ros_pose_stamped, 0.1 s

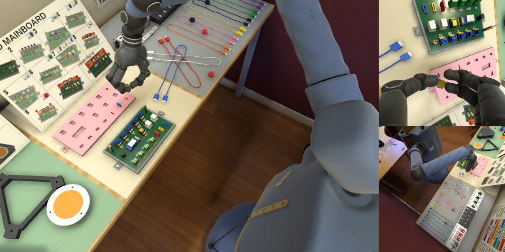R 753 -64 819, -1 32 -95, 30 90 31, 10, tips 0 -17 158, 15 13 158, -15 17 160. Base. Camera 235 357 1618, 27 -44 -85, -83 -56 3
pose: {position: {x: 0.7531, y: -0.0635, z: 0.8191}, orientation: {x: -0.150, y: -0.975, z: -0.162, w: 0.028}}
gripper: {position: 0.0099}
thumb: {thumb_x: 0.0000, thumb_y: -0.0174, thumb_z: 0.1579}
index: {index_x: 0.0152, index_y: 0.0128, index_z: 0.1583}
middle: {middle_x: -0.0152, middle_y: 0.0172, middle_z: 0.1600}
base: {forward: 0.0000, left: 0.0000, turn_left: 0.000}

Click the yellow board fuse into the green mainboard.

pose: {position: {x: 0.7556, y: -0.0622, z: 0.8158}, orientation: {x: -0.299, y: -0.920, z: -0.240, w: 0.086}}
gripper: {position: 0.0000}
thumb: {thumb_x: 0.0000, thumb_y: -0.0138, thumb_z: 0.1559}
index: {index_x: 0.0152, index_y: 0.0125, index_z: 0.1581}
middle: {middle_x: -0.0152, middle_y: 0.0129, middle_z: 0.1586}
base: {forward: 0.0000, left: -0.0001, turn_left: 0.000}
